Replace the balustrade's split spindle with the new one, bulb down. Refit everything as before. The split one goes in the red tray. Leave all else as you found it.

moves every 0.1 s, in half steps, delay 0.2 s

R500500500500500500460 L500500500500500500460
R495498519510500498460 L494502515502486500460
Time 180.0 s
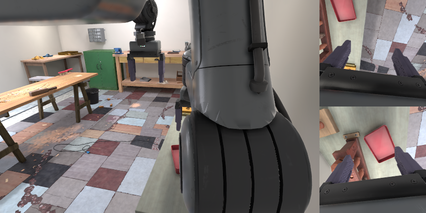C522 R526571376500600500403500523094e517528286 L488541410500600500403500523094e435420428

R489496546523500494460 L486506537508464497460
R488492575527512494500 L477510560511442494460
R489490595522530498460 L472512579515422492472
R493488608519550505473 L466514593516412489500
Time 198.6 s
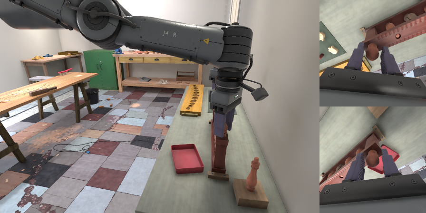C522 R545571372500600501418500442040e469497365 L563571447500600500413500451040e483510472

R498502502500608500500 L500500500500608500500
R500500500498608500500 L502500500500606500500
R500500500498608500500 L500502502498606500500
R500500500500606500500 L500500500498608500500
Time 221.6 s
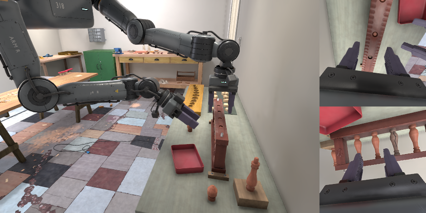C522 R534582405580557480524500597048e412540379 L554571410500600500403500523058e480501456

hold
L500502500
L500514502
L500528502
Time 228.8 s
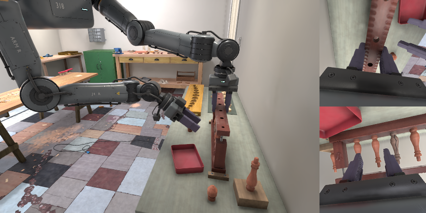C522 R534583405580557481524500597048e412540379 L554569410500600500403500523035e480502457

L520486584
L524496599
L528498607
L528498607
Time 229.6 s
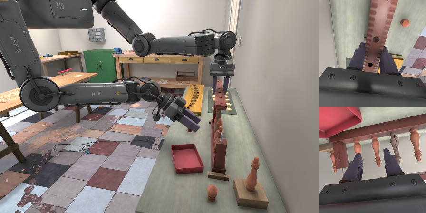C522 R534583405580558481524500597048e412540379 L564566451499600500403499523035e482516480

R547514549 L528498607
R554518558 L527498603
R547516551 L520500584
R534510537 L516498560
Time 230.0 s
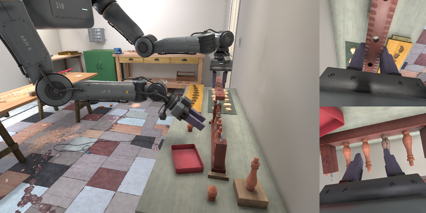C522 R545587416580557481524500597048e422538389 L570566476499600500403499523035e484517490

R517506516 L507500531
R505502505
hold
hold
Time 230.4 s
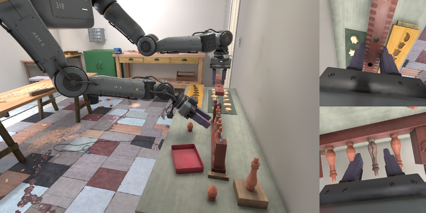C522 R548588419580557481524500597048e428535395 L572566482500600500403499523035e484516493

R512510498e516494489
R525520494498498500500e535488488
R535524490e538482498
R535526492e541478505
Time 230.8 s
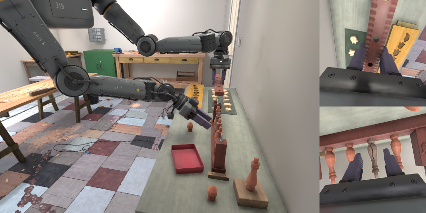C522 R550590419580557481523500597048e431534393 L572566482500600500403500523035e484516493

R529522493e537480504
R521514494e529484501
R512508496
hold
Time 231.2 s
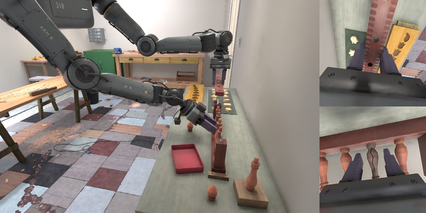C522 R557595417580557481523501597048e439529394 L572566482500600500403499523035e484516493

hold
R498500500500500500460
R500500500500500500460
R500500500500500500460
R500500500500500500460
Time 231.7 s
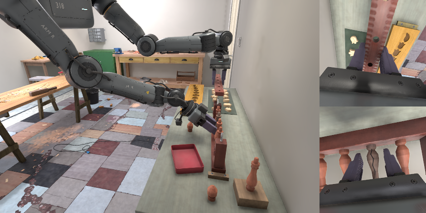C522 R557595417580557481523501597043e440529394 L572566482500600500403499523035e484516493

R500500500500500500471
R500500500
hold
hold
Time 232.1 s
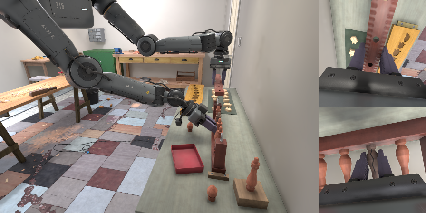C522 R557595417580557481523500597023e440529394 L572566482500600500403499523035e484516493

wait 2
R504480499
R506460499
R512438498
R512426498
R485434505
R438460508496498501500
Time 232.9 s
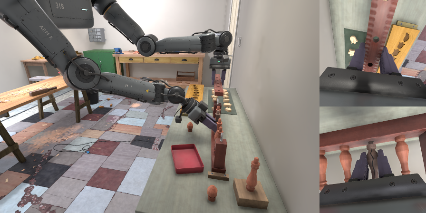C522 R558586417579558481523500597023e438530391 L571566482499600500403499523035e484516493

R426498496478486514500
R440514477458470527500e484510438
R453516461442452540500
R458516452431440552500
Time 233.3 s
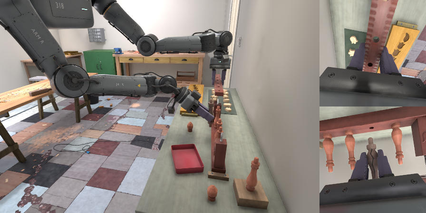C522 R546583417577561481515513598023e431534382 L571566482499600500403499523035e484516493

R463516445430432556500
R465514445432426558500
R462514443439422559500
R463514445445420560500
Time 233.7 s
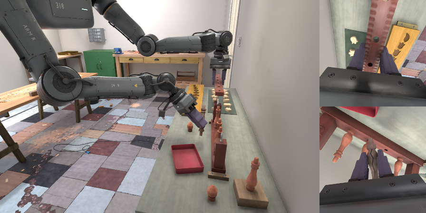C522 R536587405558578477452555568023e433531365 L572566482500600500403500523035e484516493

R463514445451416561500
R463514445455414560500
R463514445463412561500
R465514449469416558500
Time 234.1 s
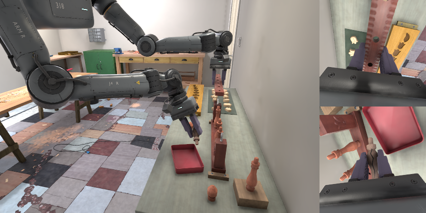C522 R528590393535590474407536501023e432531361 L572566482500600500403499523035e484516493

R473522458470438539500
R483528468471464519500
R491520481481484505500
R499506492494496501500
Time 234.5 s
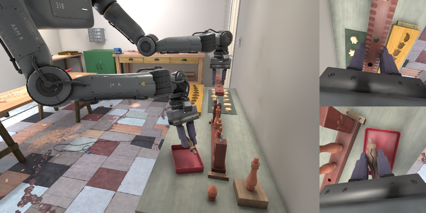C522 R522594383520591465412501452023e434530361 L572566482500600500403499523035e484516493

hold
hold
R500514502484500490500
R502528500469498483500
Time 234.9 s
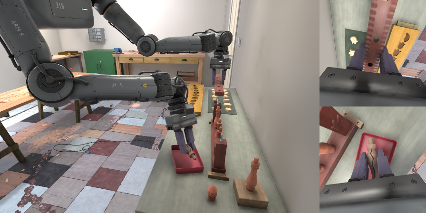C522 R522595382521590463413500451023e435529360 L572566482500600500403499523035e484516493

R503532493467498483500
R503528493475500486500
R502524498486500490500
R500520500
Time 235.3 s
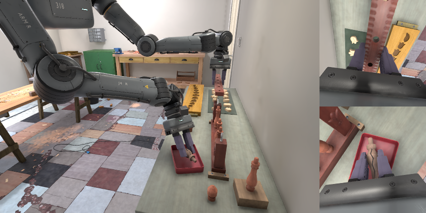C522 R522601382531577444413499450023e443523358 L572566482500600500403500523035e484516493

R500512500
hold
hold
R500500500500500500513
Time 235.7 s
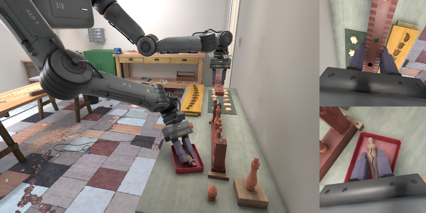C522 R522604382533575443413500450023e445523359 L572566482500600500403499523035e484516493

hold
hold
hold
hold
hold
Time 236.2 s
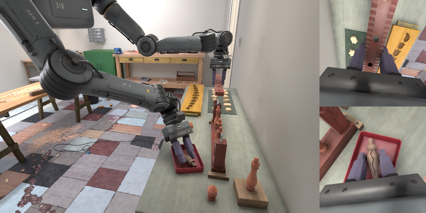C522 R522604382533575443413500450036e445523359 L572566482500600500403499523035e484516493

R494480513513500508500
R489456522529502514497
R498434512538510508500
R512420498544522497500
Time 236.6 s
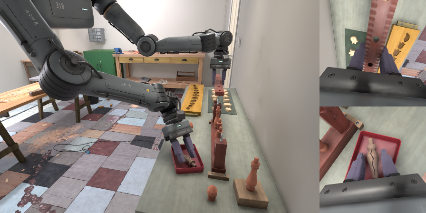C522 R522601384530580449413500450036e440525358 L572566482500600500403499523035e484516493

R526410484546536486500
R534408470548544482500
R546414458550548484500
R554426449551550488500
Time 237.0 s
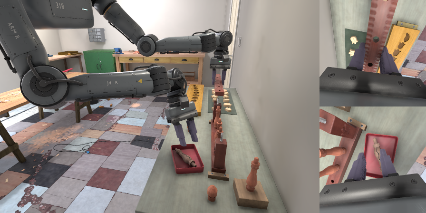C522 R526581381527593476405521476033e428533364 L572566482499600500403499523035e484516493

R563446439549550490500
R568466432550550494500
R571482428550550498500
R576494429551550500500
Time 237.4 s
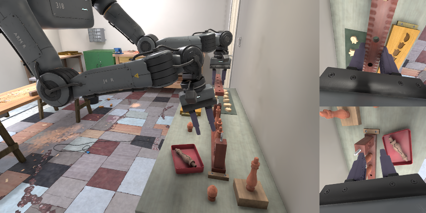C522 R537569370529596499406529517033e437532379 L572566482500600500403500523035e484516493

R575498427551548504500
R572498432548544508500
R558504448535534506500
R539514465521520505500
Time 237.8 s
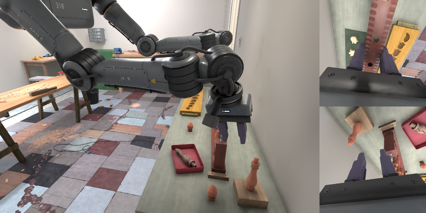C522 R554568352531591528421508561033e456517375 L572566482500600500403500523035e484516493

R517514483509510503500
hold
R502500500
hold
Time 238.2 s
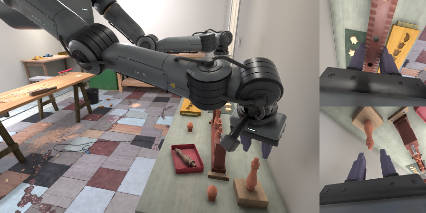C522 R559570347532588534427500569033e462509367 L572566482500600500403500523035e484516493

R502502500500500500500
R502514498
R499528496
R500532498
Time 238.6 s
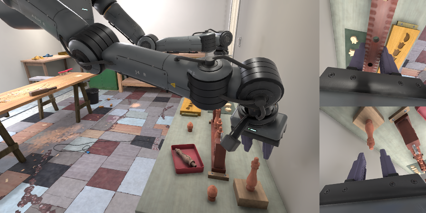C522 R560572347532588534427500569033e462509367 L572566482500600500403499523035e484516493

R500526500
R500514500
hold
R500502500
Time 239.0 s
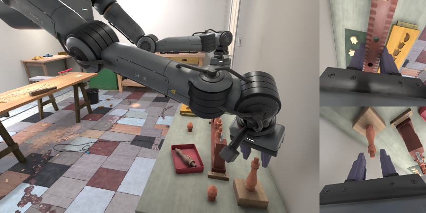C522 R560577347532588534427500569033e462508364 L572566482500600500403500523035e484516493

R500500500500500500466
hold
hold
hold
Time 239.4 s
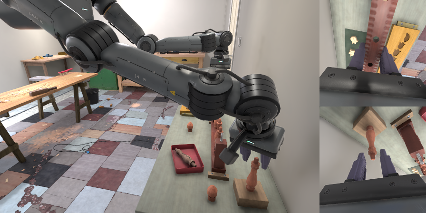C522 R559577347532588534427500569033e462508364 L572566482500600500403499523035e484516493

hold
hold
hold
hold
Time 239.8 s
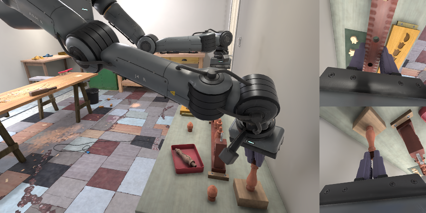C522 R559577347532588534427500569009e462508364 L572566482500600500403499523035e484516493

R502500500
Re500494490
Re498492478
Re499488472
Re501484469
Re505478467
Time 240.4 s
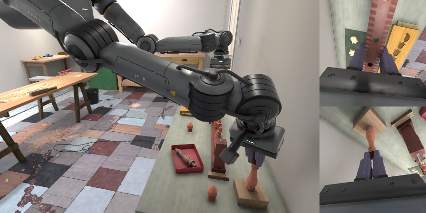C522 R560577347532588534428500569009e462506360 L572566482500600500403499523035e484516493

Re507474466
Re509468470
Re512462474
Re516456475
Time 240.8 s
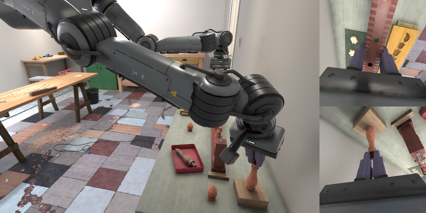C522 R560577347532588534428500569009e463500353 L572566482500600500403499523035e484516493

R500482500
R500456500
R505450517500504500500
R512460547500510500500
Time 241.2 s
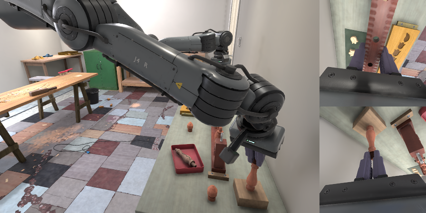C522 R560573347532588534428500569009e464496350 L572566482499600500403499523035e484517493

R515480581500516502500
R520492598500518502500
R523498604500518502500
R525500603500520500500
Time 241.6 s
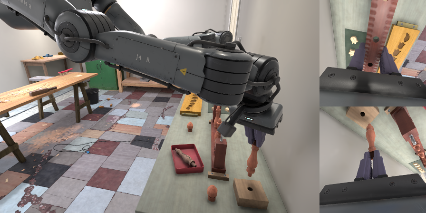C522 R562567359535589531434500575009e462506359 L572566482499600500403499523035e484517493

R523500606500520500500
R523500606500520500500
R525498603500520500500
R523500604500518500500
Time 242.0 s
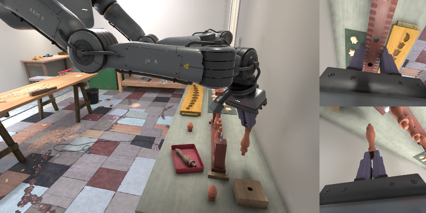C522 R568567385538589524447499585009e461511371 L572566482499600500403499523035e484517493

R513500605500518498500
R501500603500520498500
R469500584502520498500
R432500558502518498500
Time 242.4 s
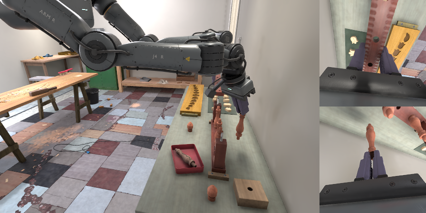C522 R571567405542589519459500591009e460513383 L572566482500600500403499523035e485517493

R424510533502514500500
R446522517500510500500
R474520504
R492510501
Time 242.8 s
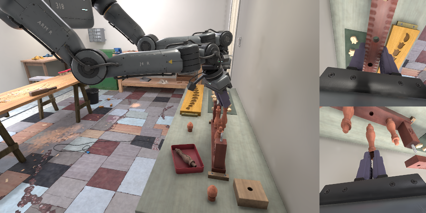C522 R558568417545588515470499596009e447525385 L571566482499600500403499523035e484517493

R500502500
hold
hold
hold
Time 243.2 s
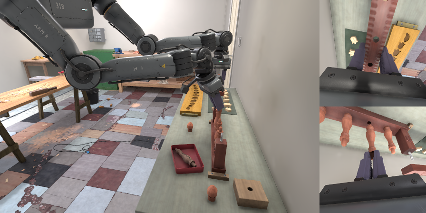C522 R556571417545588514471499596009e446526385 L572566482500600500403499523035e484517493

hold
R502500500
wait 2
R500500500
R500508500
R500516500500500498500
R500520500
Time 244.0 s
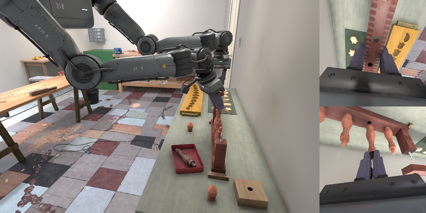C522 R556572417545588514471499596009e446526385 L572566482500600500403499523035e484517493

R500520498
R500520498
R498526498
R496524499
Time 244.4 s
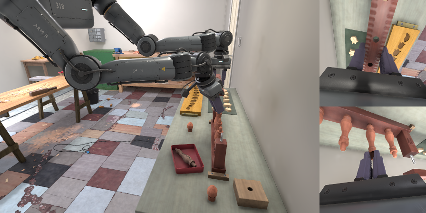C522 R557574417546588514471500596009e445526384 L572566482500600500403500523035e484517493

hold
hold
hold
R492524499
R489528498
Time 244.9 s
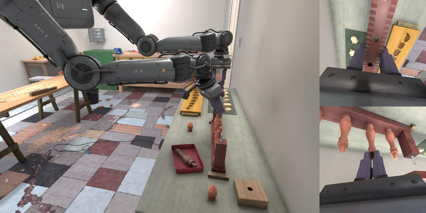C522 R557575417547587514471500596009e445526384 L572566482500600500403500523035e484517493

R488532498
R486532498
hold
hold
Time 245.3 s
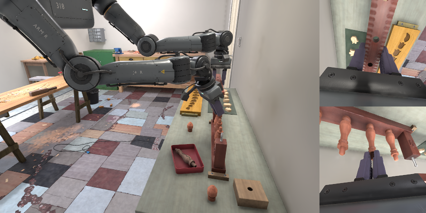C522 R557577417548587514471500596009e445527383 L572566482500600500403500523035e484517493

hold
R488528498
R488530498
hold
R488530498
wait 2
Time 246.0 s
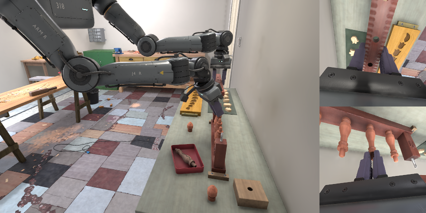C522 R556577417548587515471500596009e444527383 L572566482500600500403500523035e484517493

R494514499500500502500
R498504498500500498521
R500500500500500498500
hold
R502500500
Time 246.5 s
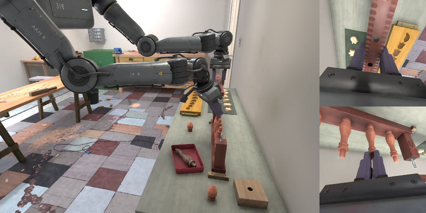C522 R556577417549586515471500596009e443528382 L572566482500600500403499523035e484517493

hold
hold
hold
hold
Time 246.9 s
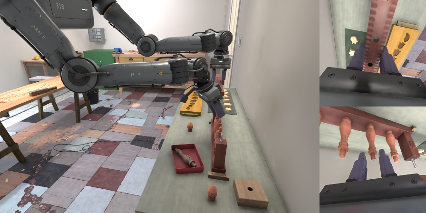C522 R556577417549586515471500596030e444528383 L572566482500600500403499523035e484517493

R500480500
R499458496498498500516
R494446475490488504500
R486448450483478505500 L499498496
R480466424478472502500 L494498475
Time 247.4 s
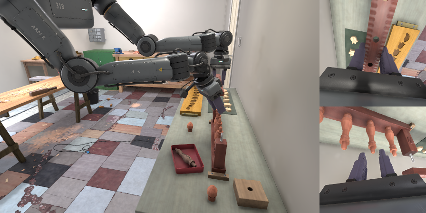C522 R555568414547587513465504594030e444528382 L572566482500600500403499523035e484517493

R475490407476470500500 L488500451
R473502397473470498500 L482502428
R475504399476470500500 L480500412
R474504401479470506500 L478498404
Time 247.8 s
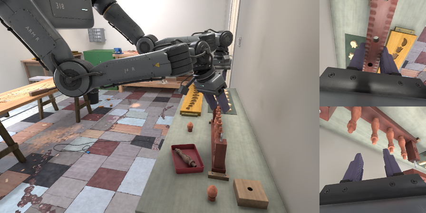C522 R550565396546589508448519583046e441529375 L569566472500600500403500523035e483517490

R472502401479470509500 L478498404
R472500401480468515500 L476498405
R469502400483468523500 L476498403
R467502400486468529500 L478498404
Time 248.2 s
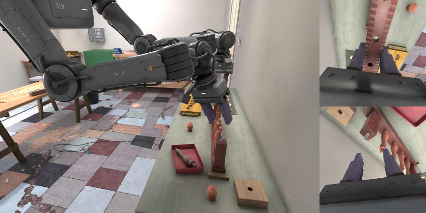C522 R543566371536593503426526562046e441528369 L563566448499600500403499522035e482516480

R468502402489466532500e552460506 L478498404
R468502404491466534500e546462499 L476498403498500498500e492480451
R465506408493466534500e537462478 L478498402e492476449
R467520410494468527500 L477500407
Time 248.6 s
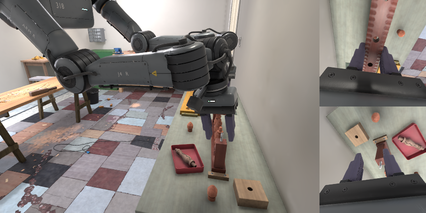C522 R537566352516599502410513542046e451520369 L559566430500600500403500522035e481511469

R475540419495474519500 L479500410
R483566448496484511500 L486516437
R492584477 L493528467
R497580496 L496520490
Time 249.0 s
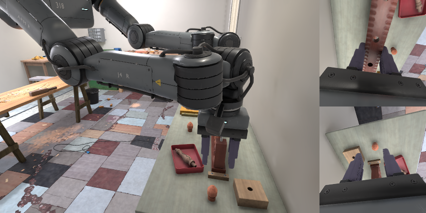C522 R532575335500600500403500523046e453514356 L555567411500600500403500523035e480503458

R500558500 L500506498
R502530502
hold
L500498500
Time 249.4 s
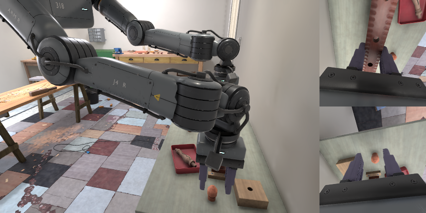C522 R531588335500600500403500523046e451514352 L554570410500600499403500523035e480502457

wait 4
R500500502
hold
hold
hold
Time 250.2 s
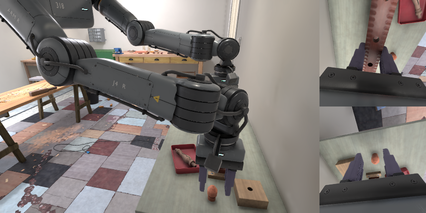C522 R531588335500600500403500523046e451514352 L554570410500600499403500523035e480502457

L500506500
L500514500502500500500
hold
hold
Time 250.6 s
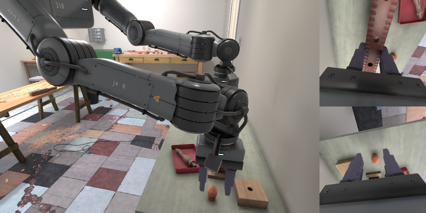C522 R531588335500600500403500523046e451514352 L554572410500600500403500523035e480501456

hold
hold
L500508500
L500516500
L500518500
